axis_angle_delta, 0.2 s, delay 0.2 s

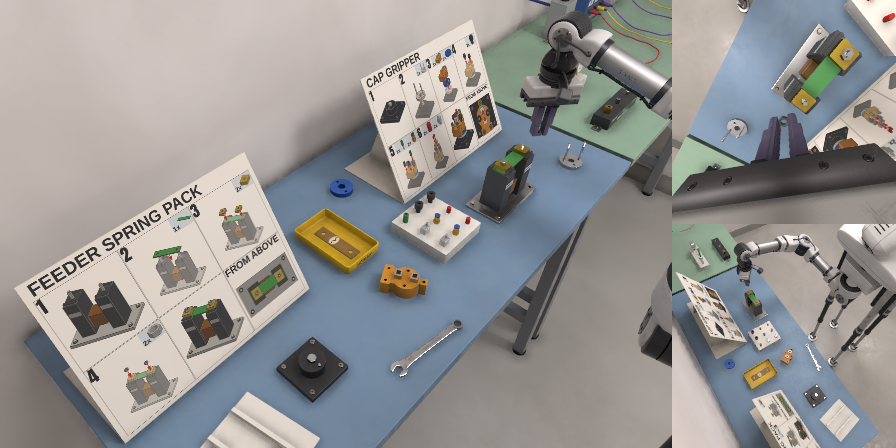R 661 -364 1043, 0 0 -100, 65 76 1, 12. Base. Camera 305 697 1736, 48 -53 -69, -74 -67 0

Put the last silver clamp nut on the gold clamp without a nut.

position: 1.3 3.2 -0.4; rotation: 0.00 0.00 1.00 27.6; gripper: 0.0
